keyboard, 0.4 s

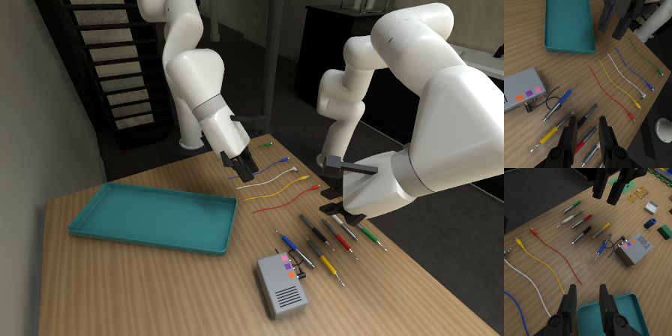R 5 374 423, 54 78 -33, -30 -18 -94, 31. L 188 365 321, -46 82 33, 22 -25 94, 29. Camera 1413, 3 66 75, 100 -5 0

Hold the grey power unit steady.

R> d44 f35 s45 i2 e14 l4 x8 L> a4 f34 s58 i9 q13 x8
